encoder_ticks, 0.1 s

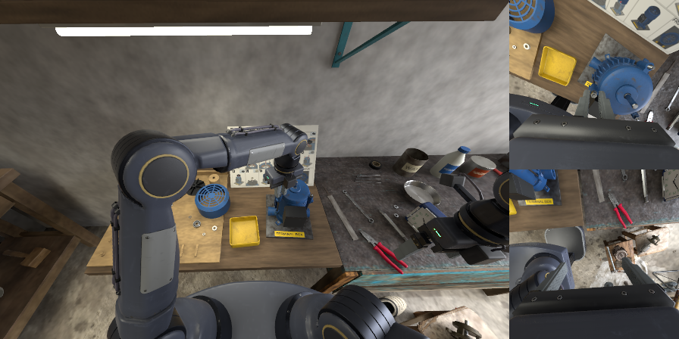R joints -28 -40 -24 115 -36 104 1, 173 -381 1172, 0 0 -100, 0 -100 0, 104. L joints -43 44 3 79 -17 72 76, 413 -104 1077, 0 0 -100, 39 -92 0, 16. Torso joints 561. Base. Camera 51 -4 1575, 69 -2 -73, -3 -100 0
1727,1593,1780,3351,1638,3229,2065,104,1562,2550,2087,2946,1855,2873,2911,16,561,0,0,2048

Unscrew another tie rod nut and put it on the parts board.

1727,1593,1780,3351,1638,3229,2065,104,1604,2554,2157,2944,1807,2886,2625,16,561,0,0,2048
